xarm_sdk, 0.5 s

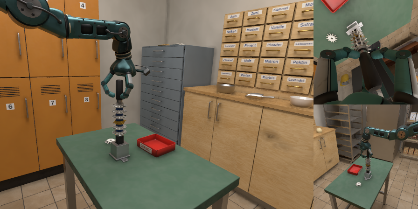R 635 10 242, -24 -17 -96, -80 -53 30, 31, tips 0 -25 136, 20 12 136, -20 12 136. Base. Camera 324 -637 391, 59 77 -23, 80 -60 4
arm.set_servo_cartesian([635.2, 10.5, 242.0, 162.8, -0.2, -56.5])
arm.set_gripper_position(181)
arm.move_thumb(0.0, -24.7, 136.4)
arm.move_index(20.5, 11.8, 136.4)
arm.move_middle(-20.5, 11.8, 136.4)
base.move(0.0, 0.0, 0.0)

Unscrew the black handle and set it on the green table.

arm.set_servo_cartesian([634.8, 10.7, 242.4, 162.8, -0.2, -56.5])
arm.set_gripper_position(57)
arm.move_thumb(0.0, -11.4, 128.6)
arm.move_index(3.1, 2.1, 125.5)
arm.move_middle(-3.2, 1.4, 124.8)
base.move(0.1, 0.0, 0.0)
